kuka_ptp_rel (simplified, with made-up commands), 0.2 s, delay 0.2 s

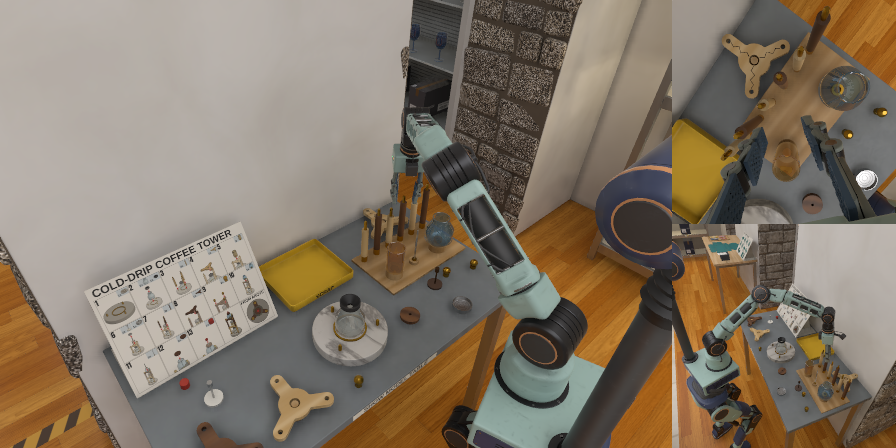R joints 11 46 -48 72 33 66 0, 517 -402 1004, 9 -14 -99, -85 -53 0, 48. Torso joints 331. Base. Camera 62 721 1846, 42 -66 -62, -85 -53 -1

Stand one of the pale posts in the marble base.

PTP_REL {A1 6.06, A2 5.95, A3 0.13, A4 -10.95, A5 1.16, A6 2.88, A7 6.59}
GRIP(47.7)
